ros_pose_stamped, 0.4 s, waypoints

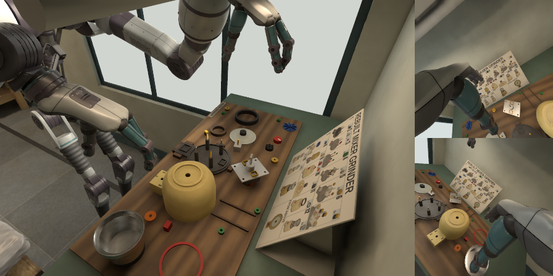R 673 -287 298, -2 4 -100, 94 33 0, 119, tips 21 -14 152, 30 130 154, 6 130 155. L 831 46 421, 0 0 -100, -100 0 0, 119, tips 21 14 152, 30 -130 154, 6 -130 154. Base. Camera 1026 -508 629, -40 67 -62, 87 50 -2
right_pose: {position: {x: 0.6735, y: -0.2873, z: 0.2983}, orientation: {x: -0.579, y: -0.815, z: -0.012, w: 0.019}}
right_gripper: {position: 0.1190}
right_thumb: {thumb_x: 0.0213, thumb_y: -0.0136, thumb_z: 0.1519}
right_index: {index_x: 0.0299, index_y: 0.1296, index_z: 0.1536}
right_middle: {middle_x: 0.0057, middle_y: 0.1303, middle_z: 0.1545}
left_pose: {position: {x: 0.8309, y: 0.0460, z: 0.4211}, orientation: {x: -0.707, y: 0.707, z: 0.002, w: 0.001}}
left_gripper: {position: 0.1190}
left_thumb: {thumb_x: 0.0214, thumb_y: 0.0135, thumb_z: 0.1519}
left_index: {index_x: 0.0299, index_y: -0.1296, index_z: 0.1536}
left_middle: {middle_x: 0.0058, middle_y: -0.1301, middle_z: 0.1545}
base: {forward: 0.0000, left: 0.0000, turn_left: 0.000}

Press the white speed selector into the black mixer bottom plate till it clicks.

right_pose: {position: {x: 0.6818, y: -0.2130, z: 0.2731}, orientation: {x: -0.537, y: -0.844, z: 0.002, w: 0.002}}
left_pose: {position: {x: 0.8307, y: 0.0459, z: 0.4210}, orientation: {x: -0.707, y: 0.707, z: 0.001, w: 0.001}}
